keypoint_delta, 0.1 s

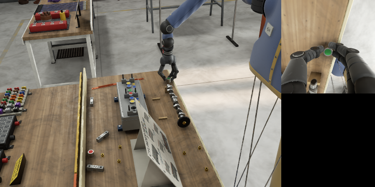R 135 1049 1895, 0 100 0, 96 0 26, 18, tips 0 -25 177, 15 10 178, -15 23 178. Base. Camera 1081, -3 52 85, 100 5 0

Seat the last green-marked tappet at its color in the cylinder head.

R500500500518500505483500495t500509497i500495497m500493498 B500500500
